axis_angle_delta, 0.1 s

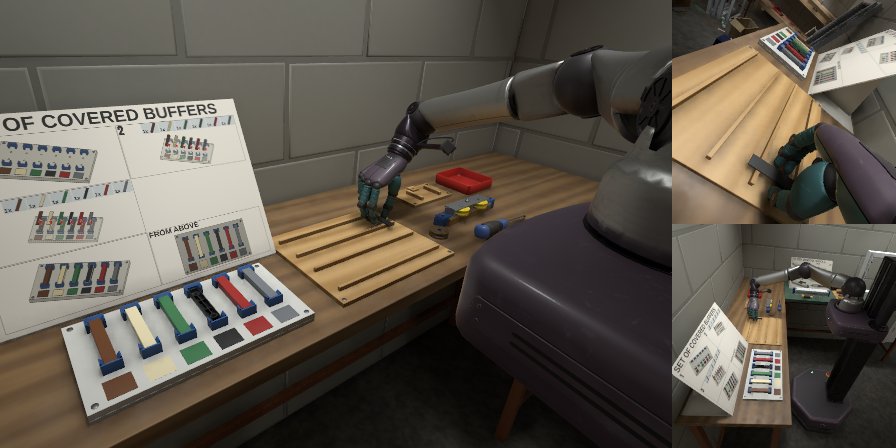R 600 -128 16, -1 5 -100, -12 99 5, 22, tips 16 28 125, 24 65 125, 6 65 125, -10 40 66, -21 39 60. Base. Camera -33 405 398, 74 -50 -45, -53 -85 6

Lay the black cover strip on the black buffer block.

position: 0.0 0.0 0.0; gripper: 1.2; thumb: -0.1 0.6 0.0; index: 0.0 -0.5 0.0; middle: 0.0 -0.5 0.0; ring: 0.0 0.0 0.0; little: 0.0 -0.1 0.0
base: 0.0 0.0 0.0
